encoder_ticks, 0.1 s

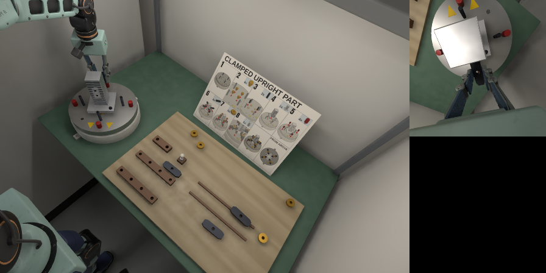R joints -54 53 -29 66 25 66 160, 521 391 156, 0 0 -100, -71 71 0, 26. Torso joints 441. Base. Camera 203 -291 821, 48 27 -83, 64 -76 12
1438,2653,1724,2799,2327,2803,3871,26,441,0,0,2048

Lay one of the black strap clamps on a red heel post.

1436,2652,1724,2807,2328,2796,3870,1,441,0,0,2048
